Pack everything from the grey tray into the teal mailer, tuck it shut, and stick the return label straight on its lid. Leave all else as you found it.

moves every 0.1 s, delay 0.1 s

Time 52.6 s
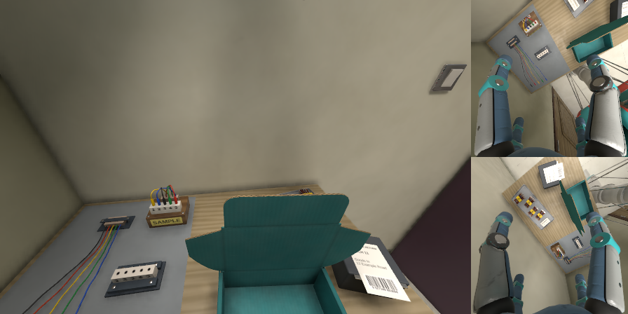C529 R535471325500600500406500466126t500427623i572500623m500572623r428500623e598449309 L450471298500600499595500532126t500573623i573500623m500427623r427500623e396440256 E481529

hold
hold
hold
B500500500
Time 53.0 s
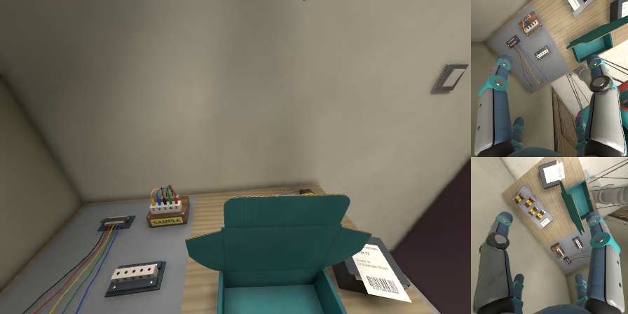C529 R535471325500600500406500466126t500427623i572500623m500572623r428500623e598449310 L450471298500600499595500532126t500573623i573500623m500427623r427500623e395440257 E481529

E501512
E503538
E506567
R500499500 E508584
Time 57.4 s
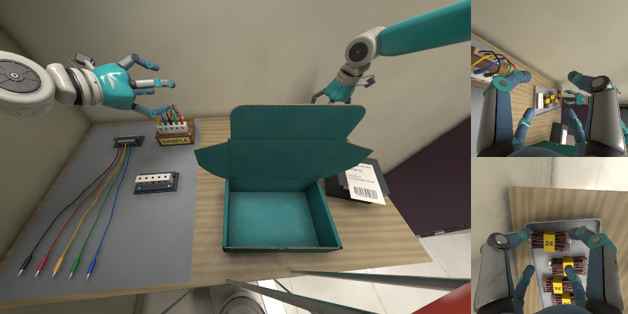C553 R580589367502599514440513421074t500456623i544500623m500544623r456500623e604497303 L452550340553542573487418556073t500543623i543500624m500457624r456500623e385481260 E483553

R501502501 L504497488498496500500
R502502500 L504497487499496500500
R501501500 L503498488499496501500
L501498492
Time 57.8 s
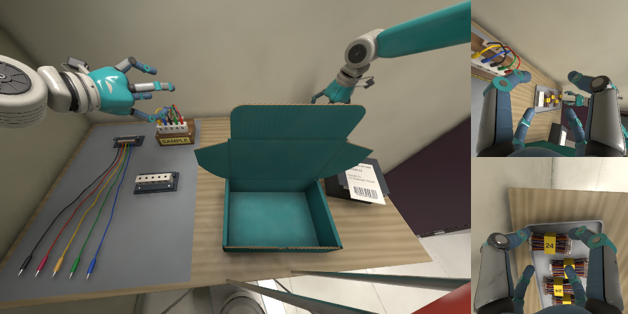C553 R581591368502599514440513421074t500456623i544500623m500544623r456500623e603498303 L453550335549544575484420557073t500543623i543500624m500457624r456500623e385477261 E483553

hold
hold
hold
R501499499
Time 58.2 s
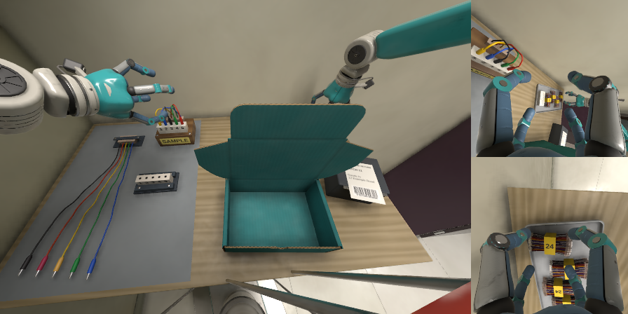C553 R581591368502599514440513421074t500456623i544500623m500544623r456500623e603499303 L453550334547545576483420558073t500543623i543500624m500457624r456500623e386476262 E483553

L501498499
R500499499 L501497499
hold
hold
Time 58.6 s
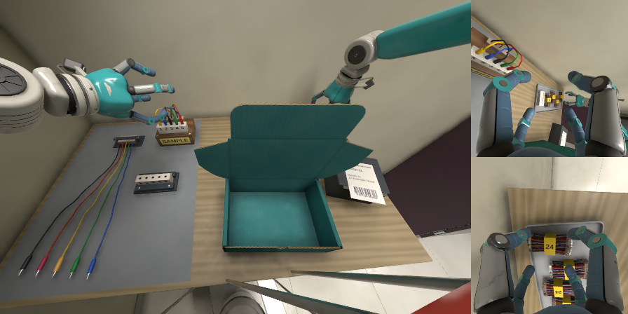C553 R581591368502599514440513421074t500456623i544500623m500544623r456500623e603499303 L454549334547545576483420558073t500543623i543500624m500457624r456500623e386476262 E483553

R500500499
R496510501500500502500
R493521502500500504500
R493525500500500504500
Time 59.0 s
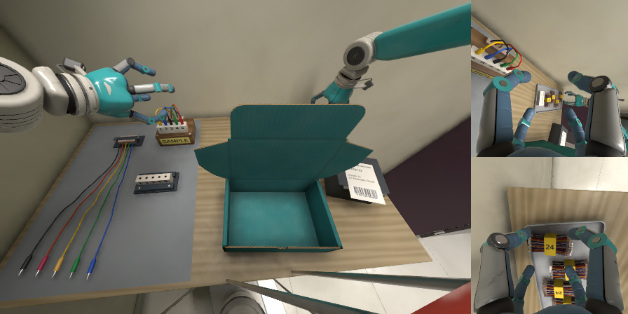C553 R579594368500599514439511421074t500456623i544500623m500544623r456500623e598502303 L454549334547545576483420558073t500543623i543500624m500457624r456500623e386476262 E483553

R498521499
R500514499500500500500
R500507499
hold
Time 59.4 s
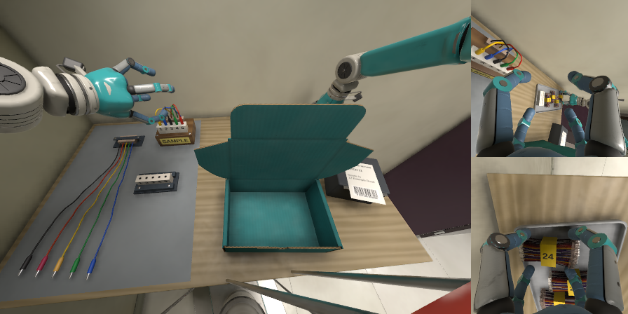C553 R578603368498599514439510421074t500456623i544500623m500544623r456500623e591508303 L454549334547545576483420558073t500543623i543500624m500457624r456500623e386476262 E483553

hold
hold
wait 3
R501498499t500500499
hold
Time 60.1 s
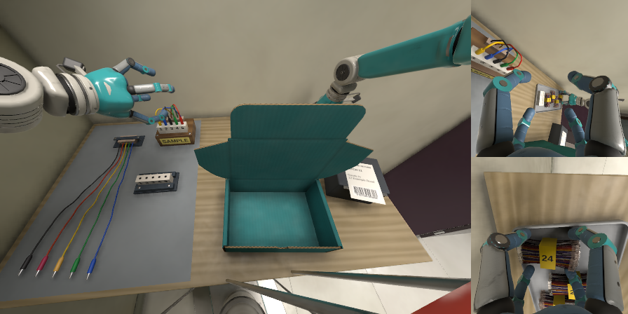C553 R578603368498599514439510421074t500456623i544500623m500544623r456500623e591508303 L454549334547545576483420558073t500543623i543500624m500457624r456500623e386476262 E483553

hold
R500498499
Rt500500501
Rt500505501i495500500m500495500r505500500
hold
R500498499t500505500i495500500m500495500r505500500
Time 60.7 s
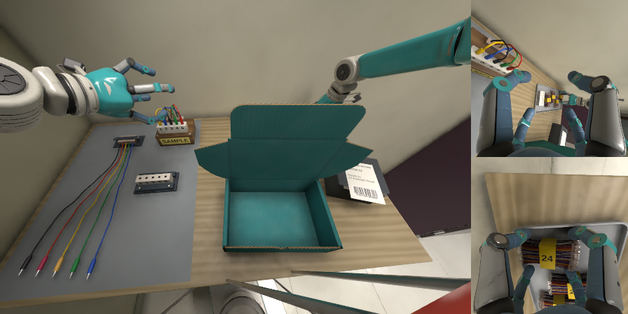C553 R578603368498599514439510421070t500459623i542500623m500542623r458500623e591507303 L454549334547545576483420558073t500543623i543500624m500457624r456500623e386476262 E483553

Rt500505500i495500500m500495500r505500500
Rt500506500i499500500m500499500r505500500
Rt500505500i501500500m500501500r505500500
Rt500506500i501500500m500501500r505500500
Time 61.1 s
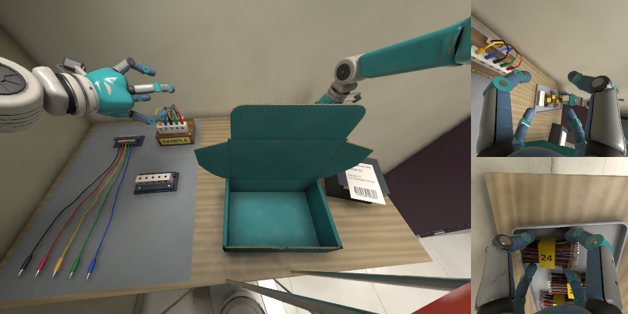C553 R578603368498599514439510421062t500464623i539500623m500539623r463500623e591507303 L454549334547545576483420558073t500543623i543500624m500457624r456500623e386476262 E483553

Rt500506500r505500500
Rt500503499i496500499m500496499r503500499
Rt500507498i488500498m500487498r511500497
Rt500512495i481500495m500480495r519500494
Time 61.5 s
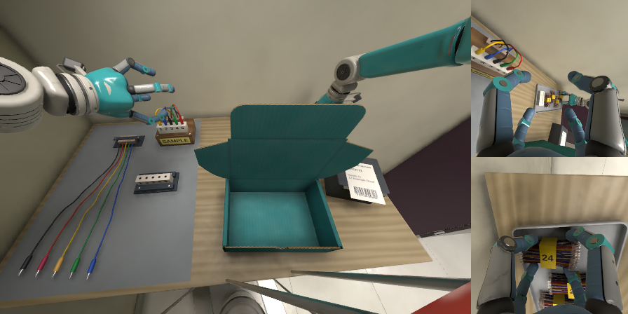C553 R578603368498599514439510421058t500468624i539500623m500539623r466500623e592507303 L454549334547545576483420558073t500543623i543500624m500457624r456500623e386476262 E483553

Rt500514495i480500495m500480495r521500493
hold
hold
hold
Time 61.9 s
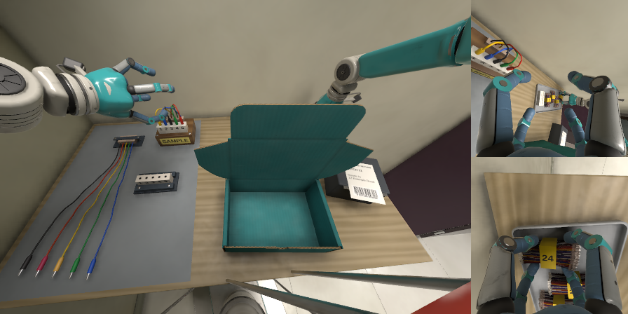C553 R578603368498599514439510421053t500470623i536500622m500537623r468500623e591507303 L454549334547545576483420558073t500543623i543500624m500457624r456500623e386476262 E483553

Ri483500495
R500489498 L502502489501496499500
R501472496 L505509472502489499500e504508501
R503463487 L507512460501485500500e506514501
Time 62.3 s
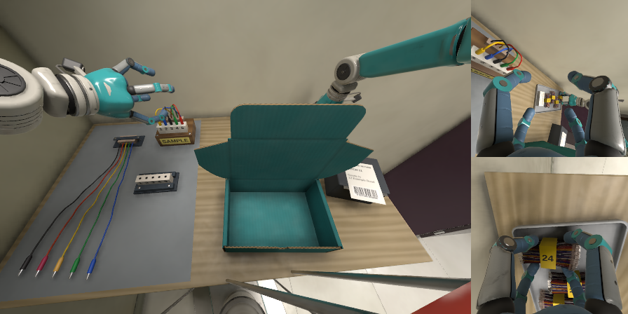C553 R578602368498599514439510421053t500470623i536500622m500537623r468500623e593506303 L454550332546544577482420557073t500543623i543500624m500457624r456500623e386476262 E483553

R505465473500501500500 L506510460500484501500e506517500
R506471460 L503508463498483502500e508518501
R506475453500501501500 L503503465496483503500
R507478450500502501500i483499495m499482495r519499493 L504499465493483504500
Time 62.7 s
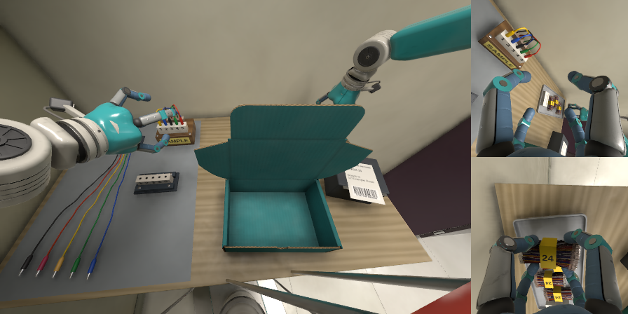C553 R580586356499599514438511422053t500470623i536500622m500537623r468500623e618492296 L456556314523546586468420551073t500543623i543500624m500457624r456500623e389484262 E483553

R507480449i483499495m499482495r519499493 L506493466492484504500
R507484448499501500500i483499495m498482495r519499493 L508487468491485503500
R507488447499501500500i483499495m498482495r519499493 L509481472490485502500e516503509
R508492447500501501500i483499495m498482495r519499493 L511477477489485501500
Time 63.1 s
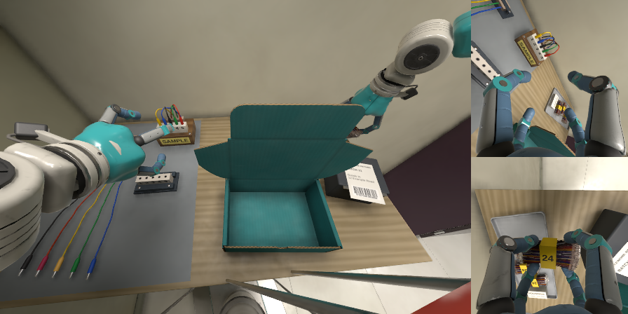C553 R584579334499599514436510424053t500470623i536500622m500537623r468500623e631482286 L458553300501557582460425553073t500543623i543500624m500457624r456500623e395488265 E483553

R509496447500501501500i483499495m498482495r519499493 L513474483488486500500
R509499446499502500500i483499495m498482495r519499493 L513474488487488499500
R509501446i483498495m498482495r519499493 L510479494485490499500
R508503447500501500500i483498495m498482495r519499493 L507487498484491499500
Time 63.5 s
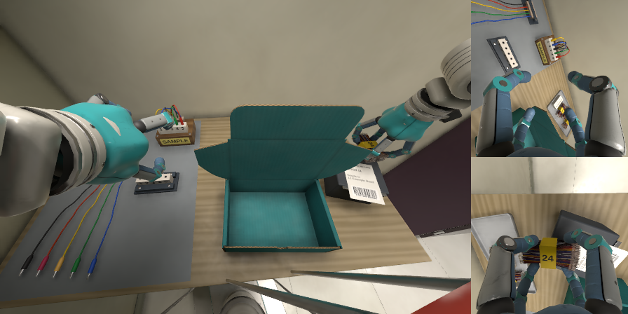C553 R588578310499599514434510425053t500470623i536500622m500536623r468500623e638477276 L463543293487572568449436557073t500543623i543500624m500457624r456500623e401487269 E483553

R504505447500501500500i483498495m498482495r519498493 L503494501483492498500
R496504448500502500500i483498495m498482495r519498493 L500499501483494498500
R483502452i483498495m497482495r519498493 L497503499483496497500
R469501460500501500500i483498495m497482495r519498493 L496506498483496496500
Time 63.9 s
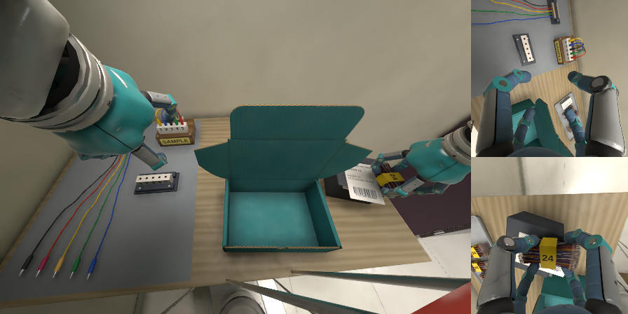C553 R588580288500599514433510427053t500470623i536500622m500536623r468500623e641480269 L464541293483587547441453566073t500543623i543500624m500457624r456500623e401486269 E483553

R458499472500501500500i483498495m497482495r519498493 L494507498483496495500
R451496484500502500500i483498495m497482495r519498493 L494507497483497494500
R447494493i483498495m497482495r519498493e473547515 L494507496483497494500
R446494497499501500500i483498495m497482495r519498493e466547517 L493507495483497493500
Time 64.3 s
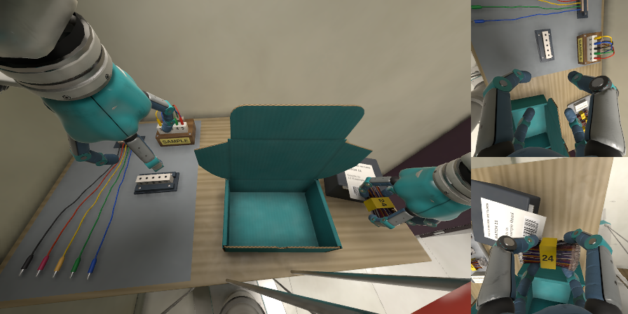C553 R572580278500599514431510428053t500470623i536500622m500536623r468500623e637494269 L462544291488596525435473571073t500543623i543500624m500457624r456500623e397486267 E483553

R446494499500502500500i483498495m497482495r519498493e461546516 L493506495484497491500
R448498500500502500500i483498496m497482495r519498493 L494505496487497492500
R453510500i483498496m497482495r519498493 L497502497493498495500
R463525500500501500500i483498496m497482495r519498493
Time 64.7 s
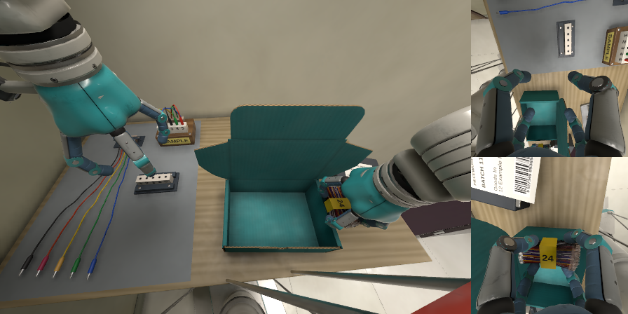C553 R549578277500599514430510430053t500470623i536500622m500536623r468500623e620514276 L460547289499600502430498572073t500543623i543500624m500457624r456500623e393488263 E483553

R480540499i483498495m497482495r519498493
R493546499i483497495m497482495r519498493
R500542499i483497495m497482495r519498493
R501532500t500509497i489498497m498488497r513498496
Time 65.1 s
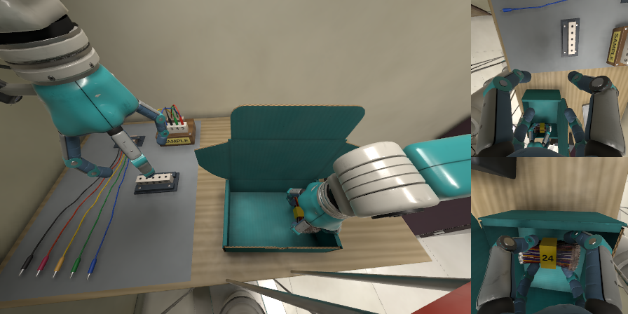C553 R538596277501599514429510430053t500470623i536500623m500536623r468500623e608525274 L460548289500600500430500571073t500543623i543500624m500457624r456500623e392489263 E483553

R501518500t500502500i497500500m499497500r503500500
R500506499t500499500i501500500m500501500r499500500
R500500499t500498500i502500500m500502500r498500500
Rt500497500i503500500m500503500r497500500
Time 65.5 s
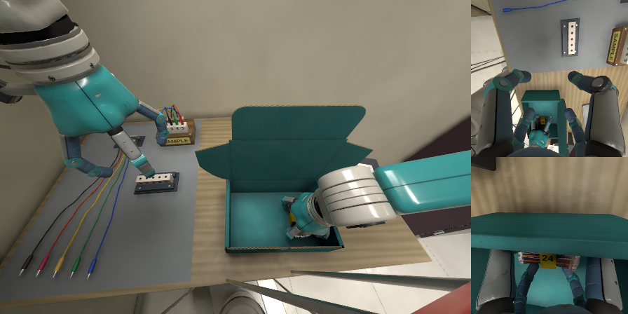C553 R538603278500599514429510430056t500468623i538500623m500538623r466500623e607526273 L460548289500600500430500571073t500543623i543500624m500457624r456500623e392489263 E483553

Rt500493500i505500500m500505500r495500500
Rt500492500i506500500m500506500r494500500
Ri506500500
Ri502500500m500500501
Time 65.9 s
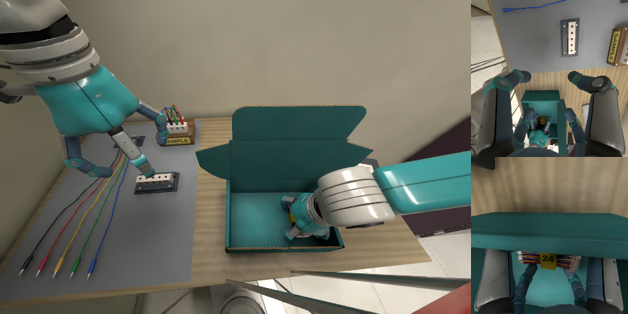C553 R538604277500599514429510430069t500461623i543500623m500543623r461500623e607527272 L460548289500600500430500571073t500543623i543500624m500457624r456500623e392489263 E483553

Rt500498500i497500500m500497500r499500500
R501494500m500496500
R501479500
R501464500
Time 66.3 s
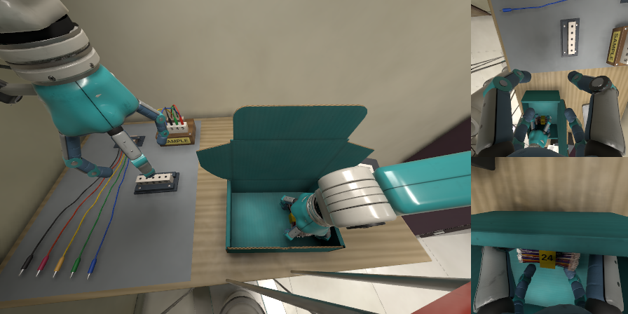C553 R538602277500599514429510430069t500459623i542500623m500541623r460500623e608525273 L460548289500600500430500571073t500543623i543500624m500457624r456500623e392489263 E483553

R504454499t500501500
R511453499500499500500t500498500i503500500m500503500r496500500
R528465500500498500500
R543480500500497499500
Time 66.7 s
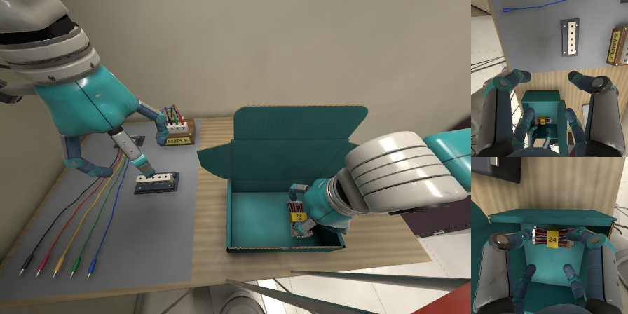C553 R541585277500599514429510430069t500459623i541500623m500541623r459500623e612521276 L460548289500600500430500571073t500543623i543500624m500457624r456500623e392489263 E483553

R551492500500497499500
R552498500500497500500
R553501501500496500500 L500499499
R552501505500496499500
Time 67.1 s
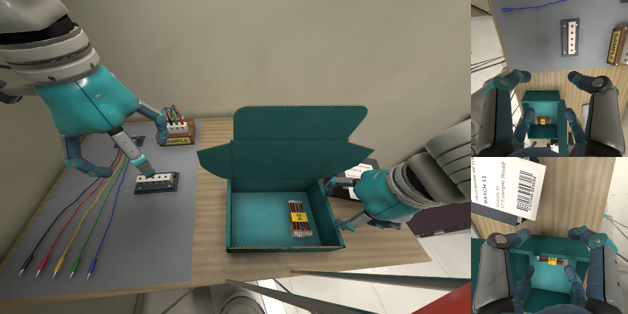C553 R561581278500599514433510427073t500457623i544500623m500543623r456500623e629504273 L460548289500600500430500571073t500543623i543500624m500457624r456500623e392489263 E483553

R551500512500497499500
R546498522500497500500
R534496534500497500500
R520495544500497499500
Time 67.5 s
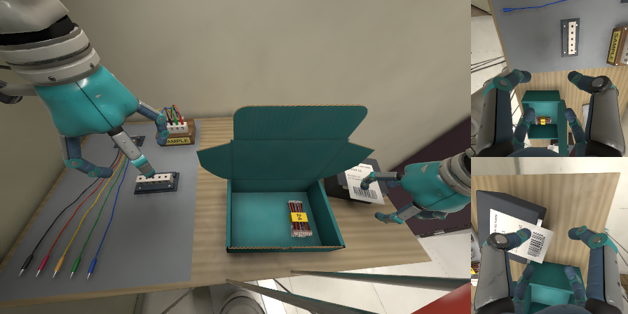C553 R582581283500599514437511423073t500457623i544500623m500543623r456500623e640483270 L460548289500600500430500571073t500543623i543500624m500457624r456500623e392489263 E483553

R506495549500497499500
R495494551500497499500
R488495551500496500500
R485497550500496500500
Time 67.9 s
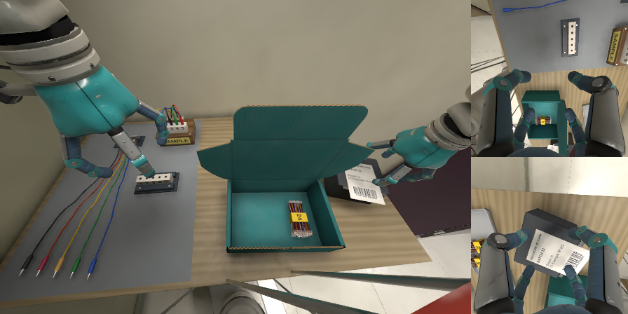C553 R586579306500599514441512420073t500457623i544500623m500543623r456500623e636479279 L460548289500600500430500571073t500543623i543500624m500457624r456500623e392489263 E483553

R484500549500497499500
R482504549501497499500
R480508548501497500500
R479511546500497499500
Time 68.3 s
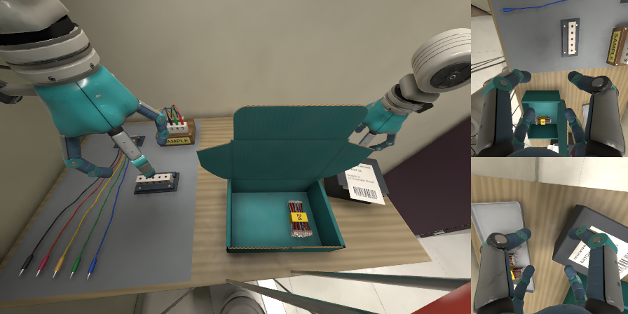C553 R580580326500599514445512417073t500457623i544500623m500543623r456500623e630484287 L460548289500600500430500571073t500543623i543500624m500457624r456500623e392489263 E483553

R478514544500497499500
R477516543501497500500
R477517542501497500500
R480515536501497499500
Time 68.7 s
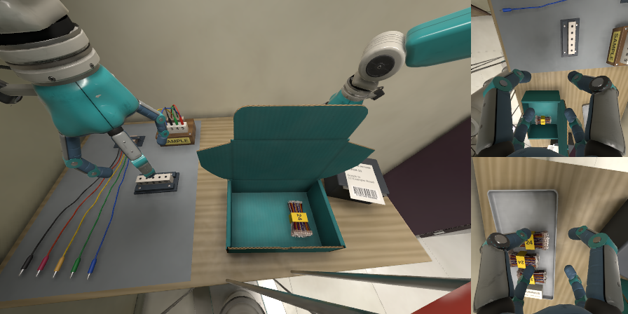C553 R570586345500599514449512415073t500457623i544500623m500543623r456500623e616493297 L460548289500600500430500571073t500543623i543500624m500457624r456500623e392489263 E483553

R489508520
hold
R501499499500500500500
hold
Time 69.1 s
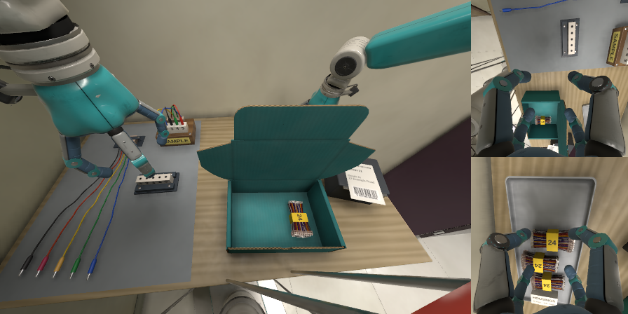C553 R565591355500599515451513414073t500457623i544500623m500543623r456500623e605498302 L460548289500600500430500571073t500543623i543500624m500457624r456500623e392489263 E483553

hold
R500511499
R500522498
R499525497
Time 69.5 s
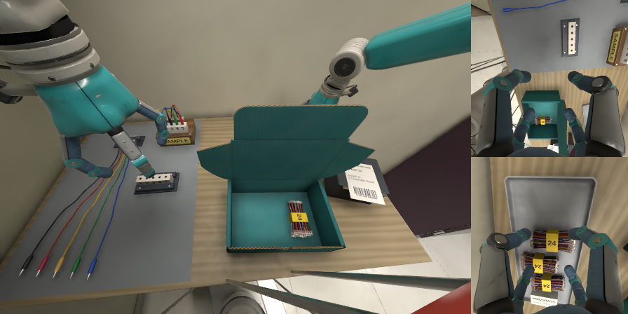C553 R565593356500599514451513414073t500457623i544500623m500543623r456500623e604500302 L460548289500600500430500571073t500543623i543500624m500457624r456500623e392489263 E483553

R500520499t500504500i496500500m500496500r504500500
R500514499t500512500i488500500m500488500r512500500
R500507499t500512500m500488500r512500500
R500502499t500511500m500495500r512500500
